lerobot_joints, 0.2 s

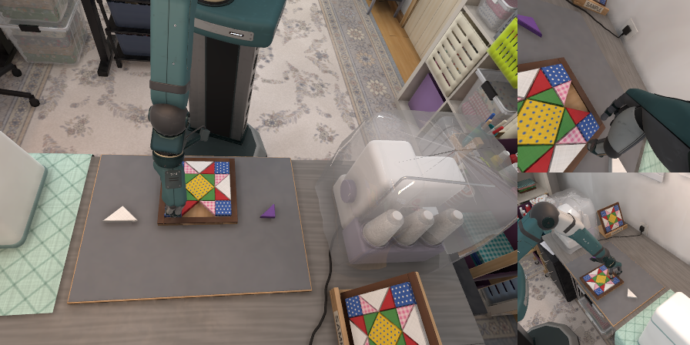R joints -9 49 102 2 -25, 612 82 71, -9 -27 -96, 86 47 -21, 27, tips 15 18 124, 15 76 126, 6 44 74. Torso joints 642. Base. Camera 936 280 782, -56 -1 -83, -23 96 14
{"j1.pos": -8.5, "j2.pos": 49.4, "j3.pos": 101.7, "j4.pos": 2.1, "j5.pos": -24.7, "grip.pos": 28, "thumb_x.pos": 14.7, "thumb_y.pos": 18.3, "thumb_z.pos": 124.3, "index_x.pos": 15.3, "index_y.pos": 76.3, "index_z.pos": 125.6, "middle_x.pos": 6.3, "middle_y.pos": 43.8, "middle_z.pos": 74.3, "t1.pos": 641.5, "forward.pos": 0.0, "left.pos": 0.0, "turn_left.pos": 0.0}

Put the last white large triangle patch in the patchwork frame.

{"j1.pos": -3.3, "j2.pos": 50.3, "j3.pos": 101.0, "j4.pos": -1.5, "j5.pos": -14.5, "grip.pos": 28, "thumb_x.pos": 14.8, "thumb_y.pos": 17.9, "thumb_z.pos": 124.3, "index_x.pos": 15.3, "index_y.pos": 76.6, "index_z.pos": 125.5, "middle_x.pos": 6.3, "middle_y.pos": 43.8, "middle_z.pos": 74.4, "t1.pos": 641.5, "forward.pos": 0.2, "left.pos": 0.0, "turn_left.pos": 0.0}
